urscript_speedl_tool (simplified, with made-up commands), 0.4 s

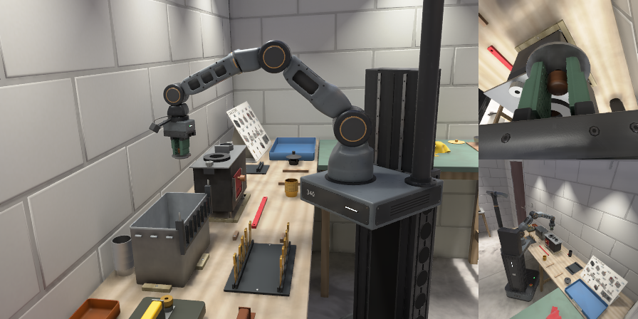R -209 322 1356, 0 100 0, -86 0 51, 20. Base. Camera 594, -1 26 97, 100 4 0

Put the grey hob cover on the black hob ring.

speedl(in_tool([-0.191, -0.056, -0.015, 0.00, 0.00, 0.71]), a=5)
rq_move(229)
set_base([0.000, 0.000, 0.000])
